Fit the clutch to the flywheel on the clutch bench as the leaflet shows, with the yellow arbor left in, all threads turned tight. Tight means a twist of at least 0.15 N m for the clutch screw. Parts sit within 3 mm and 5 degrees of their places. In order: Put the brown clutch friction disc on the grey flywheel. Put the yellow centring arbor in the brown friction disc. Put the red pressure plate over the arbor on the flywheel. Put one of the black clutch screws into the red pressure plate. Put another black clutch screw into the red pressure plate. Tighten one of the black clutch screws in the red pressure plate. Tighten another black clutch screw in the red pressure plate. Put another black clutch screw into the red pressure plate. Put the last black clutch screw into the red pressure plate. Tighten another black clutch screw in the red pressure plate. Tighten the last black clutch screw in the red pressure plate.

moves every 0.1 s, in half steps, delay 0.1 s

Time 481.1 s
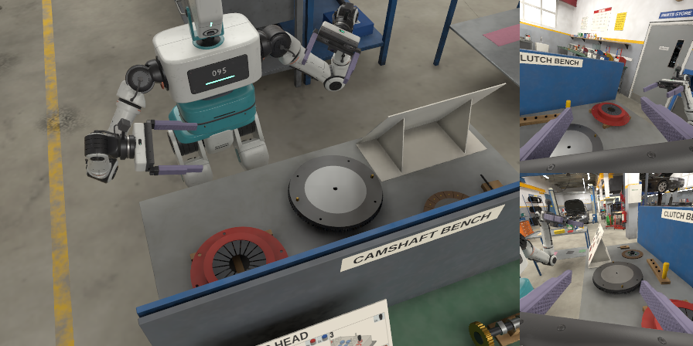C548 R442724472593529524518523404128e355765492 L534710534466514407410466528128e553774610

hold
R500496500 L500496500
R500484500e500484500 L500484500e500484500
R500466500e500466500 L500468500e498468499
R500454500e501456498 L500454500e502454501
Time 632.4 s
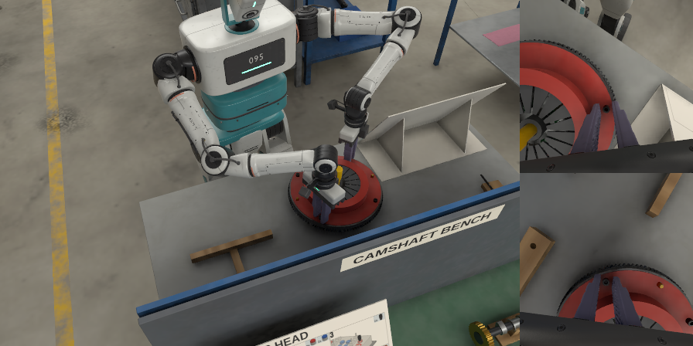C548 R529787454500600500432500573022e455732466 L557787514500600500541500591022e599694571

R498502499500412500500 L500500500500400500500
R500498500500412500500 L500498500500400500500e500500500
R499500502500410500500 L500500500500398500500
R500500500501410498500 L500500500498398499500
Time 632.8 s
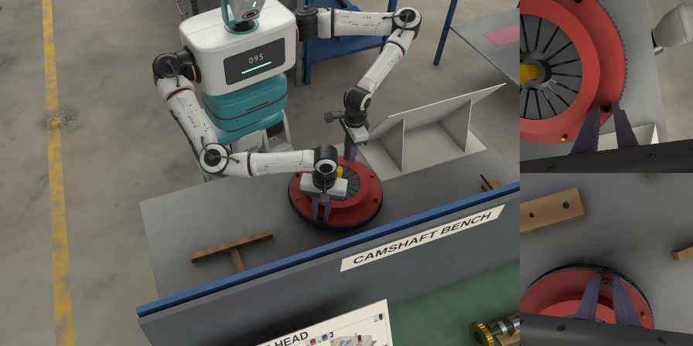C548 R528788454500600500401500514022e455729464 L557787514500600500466500594022e599695571

R501500498500412500500 L500502500500400500500
R500500500500412500500 L500500500500400500500e501502502
R502500501502412501500 L500500500500400500500
R500498500500418500500 L498500499500406500500
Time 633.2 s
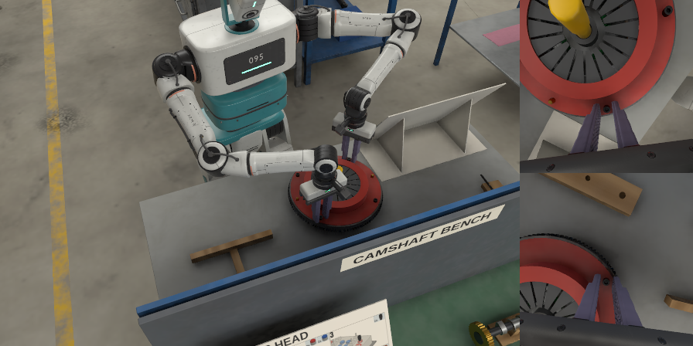C548 R528788454500600500414500449022e454726462 L557788514500600500410500544022e599697572

R500498500501448498500 L500500500500442500500
R500500500 L500500500498480499500
R500500500500498500500 L500500500
R500500500500500500478 L500500500500500500478
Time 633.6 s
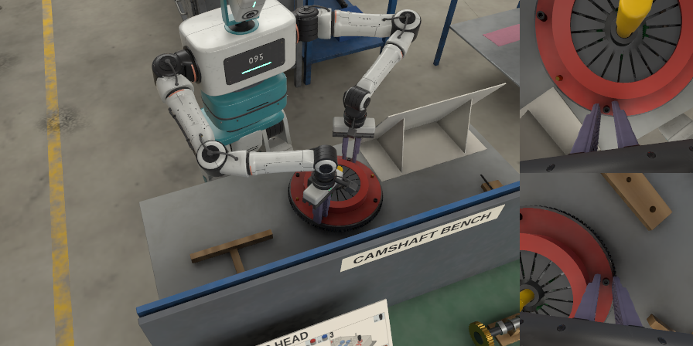C548 R528787454500600500434500425022e454725461 L557787514500600499400500510022e599698572

hold
hold
hold
hold
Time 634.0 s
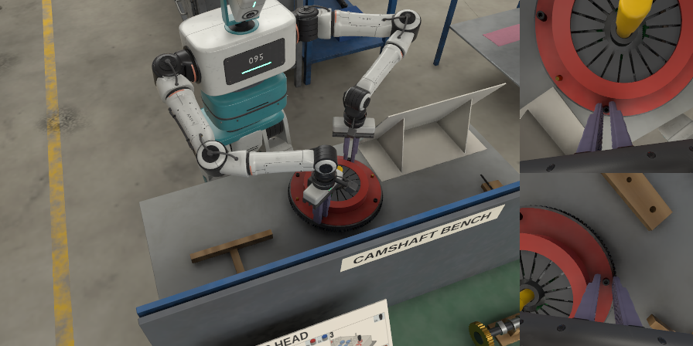C548 R528787454500600500434500424016e454725461 L557787514501600499400501510012e599698572

hold
R500500500499508502500 L500500500500508500500
R500500500499538502500 L500500500500544500500
R500500500500570500500 L500500500500580500500e499492498
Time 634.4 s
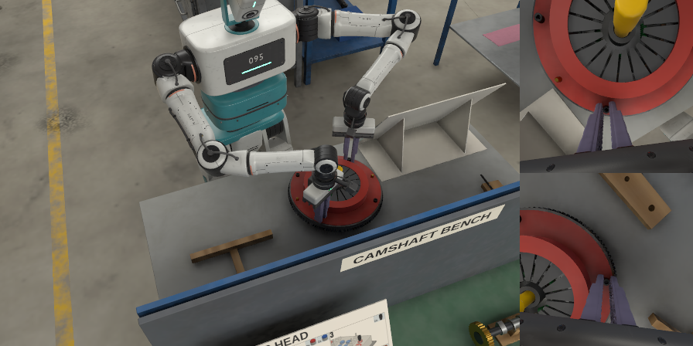C548 R529787454500600500430500429012e454725461 L557787514500600499401500517012e599698572

R500500500500586500500 L500500500500596500500
R500500500500588500500e502518509 L502500501500600500500
R498500499500588500500 L502500501500602500500
R498500499499590502500 L502500501501600498500e499488496
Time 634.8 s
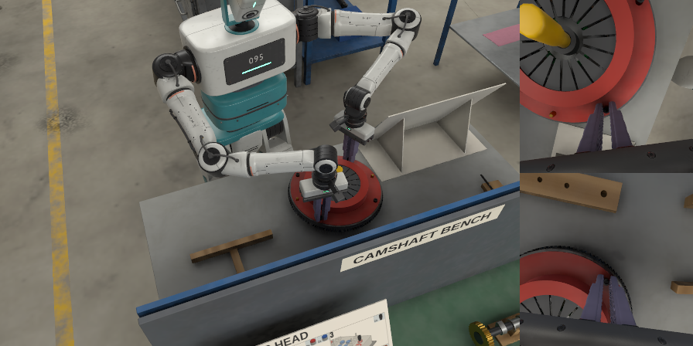C548 R529787454500600500401500485012e454727462 L557788514500600499438500578012e599696572

R498500499499590502500 L502500501501600498500
R498500499499588502500 L502500501501600498500
R498500499500588500500 L502500499501600498500
R498500499500590500510 L502500499501602498510
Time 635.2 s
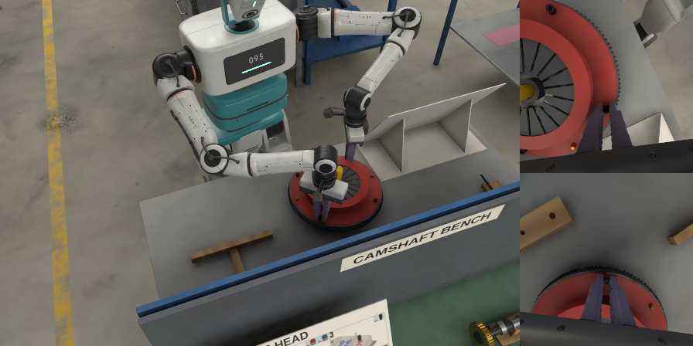C548 R529788454500600500414500551012e455730464 L557788514500600499509501600012e599695572

R498500499499590502500e507518512 L502500499501602498500e499492496
R498500499501582502500 L502500499501594498500
R498500499502550501500 L500500500500558500500
R500500500500518500500
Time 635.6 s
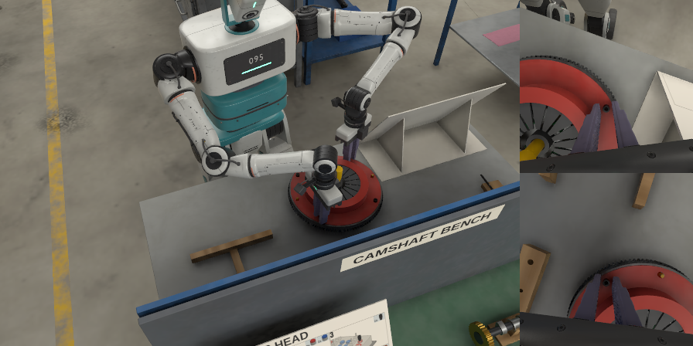C548 R528788453500600501460499592022e456734466 L557788514500600500572500570022e599694571

L500500500500502500500
hold
hold
hold
R502500501500462500500 L500500500500458500500
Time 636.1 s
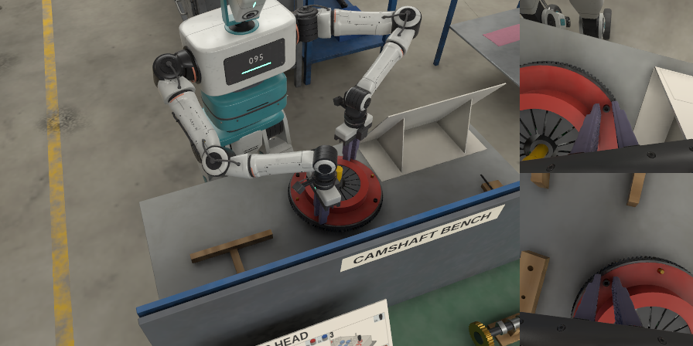C548 R528788454500600500463500593022e456734467 L557788514500600500574500567022e599694571

R502500501500424500500 L500500500500414500500
R498500499500412500500 L500500500500400500500e500502500
R498500499500412500500 L500500500500400500500
R500500500501410498500 L498498499500400500500
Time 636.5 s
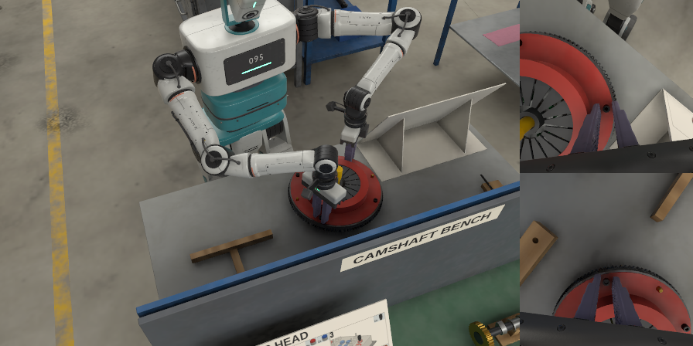C548 R528788454500600500426500567022e455732465 L557788514500600500532500595022e599695571

R500498500501410498500 L500500500500400500500e501504502
R500500500500412500500 L500500500500400500500
R501500498500412500500 L500500500498398499500
R500500500500412500500 L500500500498398499500e501504504
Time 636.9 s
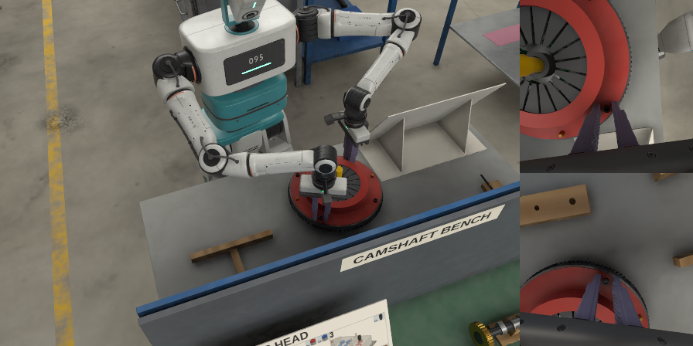C548 R528788454500600500400500506022e454728463 L557787514500600500458500591022e599696571

R500500500500412500500 L500500500499400502500
R500498500500410500500 L500500500499400502500e501500502
R500500500500416500500e498488499 L500500500500406500500
R502502501501450498500 L500502500500442500500
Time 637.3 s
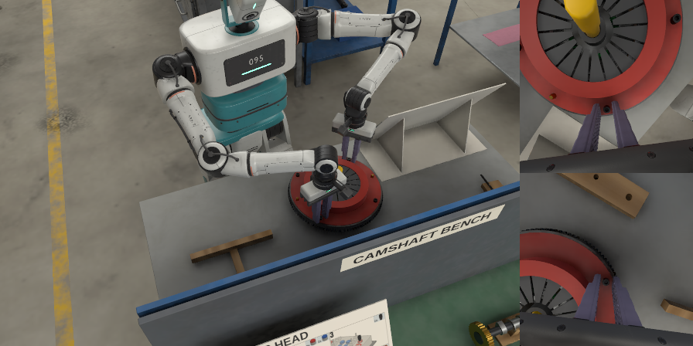C548 R528787454499600500419500442022e454725461 L557787514500600500406500535022e599697572

L500502500500480500500
R501496498500498500500 L500498500
R500498500500500500478 L499500502500502500478
R500500500500500500500 L500500500
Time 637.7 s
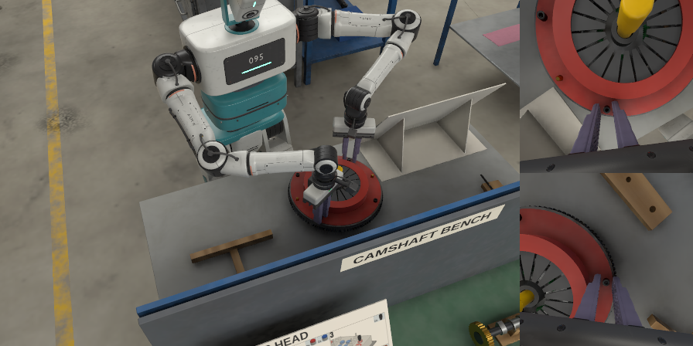C548 R529788453500600500434500425022e454725461 L557787514500600500400500510022e599698572

L500500500500500500500
hold
hold
hold
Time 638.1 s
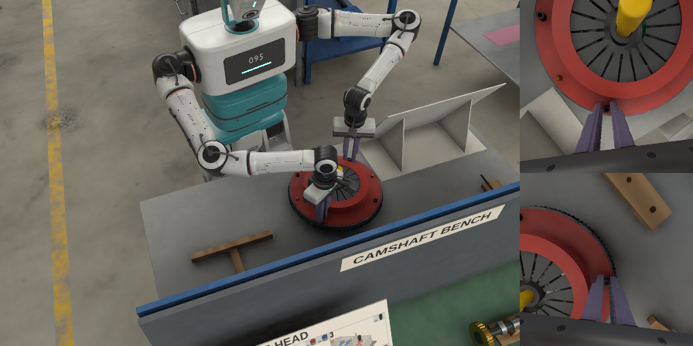C548 R529788454500600500434500425011e454725461 L557787514500600499401500510012e599698572

R498500499500506500500 L500500500500506500500
R498500499500538500500 L500500500500542500500
R498500499500572500500 L500500500500582500500e499494498
R498500499499586502500 L500500500500598500500
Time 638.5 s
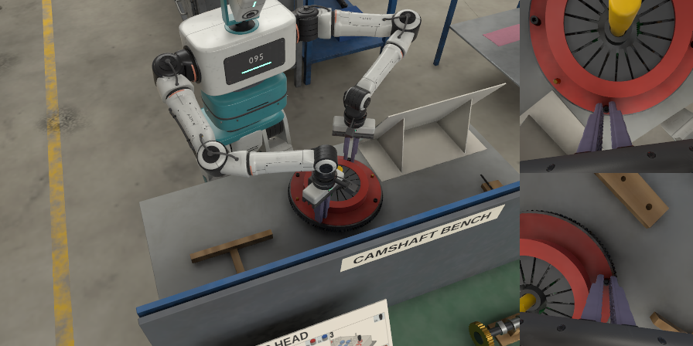C548 R529788454500600500426500433011e454726461 L557787514500600499403500524012e599698572

R498500499499590502500 L500500500500600500500
R498500499500590500500 L500500500501600498500e499492496
R498500499500588500500 L500500500501600498500
R498500499500588500500 L500500500500600500500
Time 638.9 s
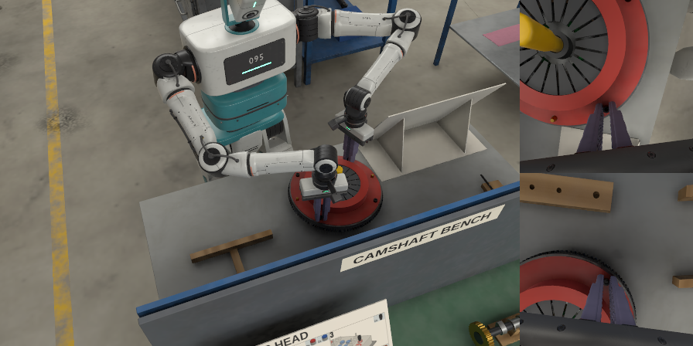C548 R529788454500600500400500494011e454728463 L557788514500600500445500584012e599696572

R498500499499590502500 L500500500500600500500e499494498
R498500499501590502500 L500500500500602500500
R498500499502588501511 L501500498501602498510
R498500499500588500500 L501500498501600498500e500488494
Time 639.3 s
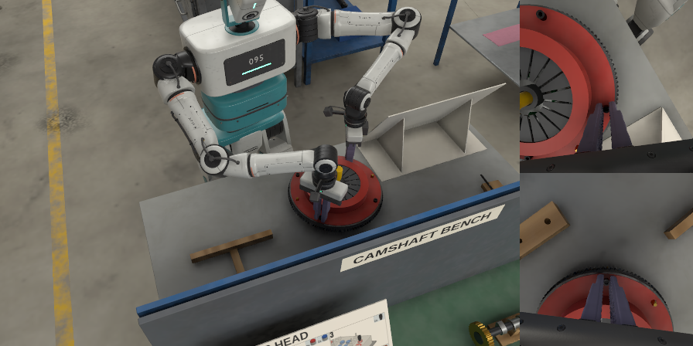C548 R529788454500600500419500558011e455731464 L557788514500600500519500598012e599695572

R498500499499582502500e506512514 L501500498500594500500
R500500500499552502500 L500500500500558500500
hold
R502500501500502500500 L500498500500502500500
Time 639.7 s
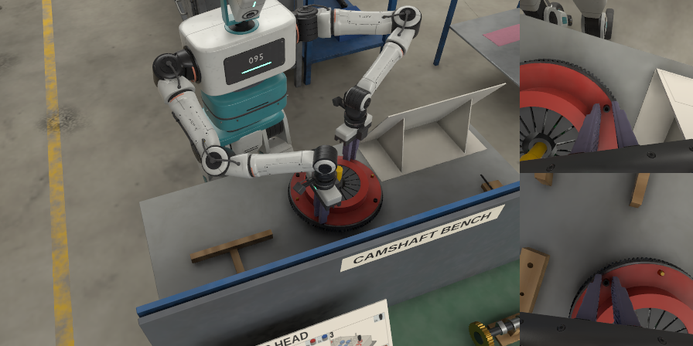C548 R528788453500600500462500592022e456734467 L557788514500600500573500568022e599694571

hold
hold
hold
R499498502500462500500 L500500500500458500500
R499498502500424500500 L500500500500416500500
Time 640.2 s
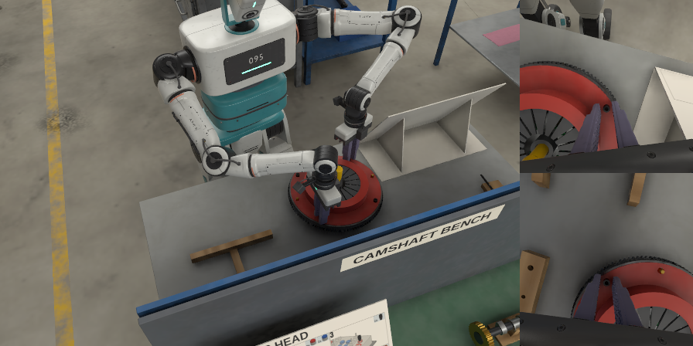C548 R529788453500600500463500593022e456734467 L557787514500600500574500567022e599694571

R501500498500412500500 L500500500500400500500
R501500498500412500500 L500500500500398500500e501504502
R500500500501412498500 L500502500500400500500
R500500500501410498500 L500500500500400500500e501502502
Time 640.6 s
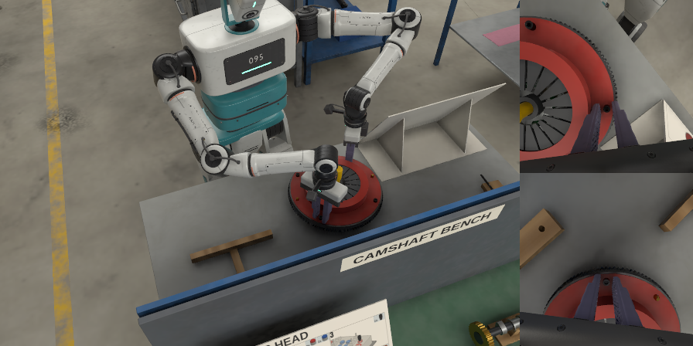C548 R529788454500600500416500554022e455730464 L557787514500600500513500599022e599695571

R500500500500410500500 L500500500500400500500
R498500499500412500500 L500500500500400500500
R498500499500412500500 L500500500498398499500e501500502
R500500500500412500500e499492496 L500500500498398499500
